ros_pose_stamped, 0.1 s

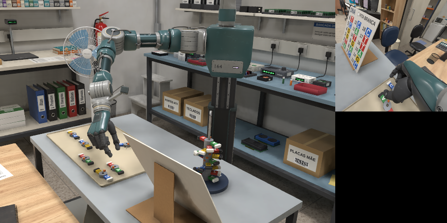R 623 -311 954, 4 42 -91, 100 -9 0, 24, tips 15 20 125, 16 74 126, 6 44 74, -10 40 66, -21 39 60. Base. Camera 1581 106 1457, -92 -22 -33, -24 97 2
pose: {position: {x: 0.6232, y: -0.3114, z: 0.9537}, orientation: {x: -0.720, y: -0.659, z: -0.159, w: 0.146}}
gripper: {position: 0.0240}
thumb: {thumb_x: 0.0152, thumb_y: 0.0197, thumb_z: 0.1246}
index: {index_x: 0.0156, index_y: 0.0738, index_z: 0.1256}
middle: {middle_x: 0.0065, middle_y: 0.0438, middle_z: 0.0740}
ring: {ring_x: -0.0098, ring_y: 0.0403, ring_z: 0.0658}
little: {little_x: -0.0212, little_y: 0.0393, little_z: 0.0598}
base: {forward: 0.0000, left: 0.0000, turn_left: 0.000}

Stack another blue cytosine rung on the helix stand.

pose: {position: {x: 0.6301, y: -0.3350, z: 0.9404}, orientation: {x: -0.692, y: -0.689, z: -0.154, w: 0.148}}
gripper: {position: 0.0236}
thumb: {thumb_x: 0.0153, thumb_y: 0.0193, thumb_z: 0.1246}
index: {index_x: 0.0155, index_y: 0.0732, index_z: 0.1256}
middle: {middle_x: 0.0065, middle_y: 0.0436, middle_z: 0.0736}
ring: {ring_x: -0.0098, ring_y: 0.0404, ring_z: 0.0657}
little: {little_x: -0.0217, little_y: 0.0393, little_z: 0.0591}
base: {forward: 0.0000, left: -0.0001, turn_left: 0.000}
